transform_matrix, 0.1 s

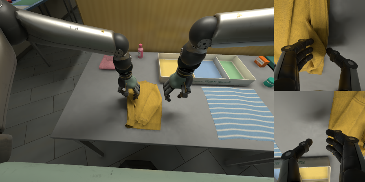R 461 -160 109, -1 0 -100, 0 100 0, 34, tips 0 -27 145, 23 25 147, 0 25 147, -23 25 146. L 509 60 37, 0 -9 -100, 0 100 -9, 32, tips 0 26 145, 23 -22 147, 0 -24 146, -23 -23 147. Base. Head 3 52. Camera 130 3 559, 61 3 -79, 5 -100 0
right matrix: -1.000 -0.003 -0.006 0.461 -0.003 1.000 0.000 -0.160 0.006 0.000 -1.000 0.109; gripper: 0.034; thumb: 0.000 -0.027 0.145; index: 0.023 0.025 0.147; middle: 0.000 0.025 0.147; ring: -0.023 0.025 0.146
left matrix: -1.000 0.001 -0.001 0.509 0.001 0.996 -0.089 0.060 0.001 -0.089 -0.996 0.037; gripper: 0.032; thumb: 0.000 0.026 0.145; index: 0.023 -0.022 0.147; middle: 0.000 -0.024 0.146; ring: -0.023 -0.023 0.147
base: 0.000 0.000 0.000
head: 0.051 0.907

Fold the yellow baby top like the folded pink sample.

right matrix: -1.000 -0.003 -0.006 0.462 -0.003 1.000 0.000 -0.160 0.006 0.000 -1.000 0.109; gripper: 0.035; middle: 0.000 0.026 0.147
left matrix: -1.000 0.001 -0.001 0.509 0.001 0.996 -0.090 0.059 0.001 -0.090 -0.996 0.037; gripper: 0.024; thumb: 0.000 0.022 0.145; index: 0.023 -0.016 0.147; middle: 0.000 -0.019 0.146; ring: -0.023 -0.018 0.147
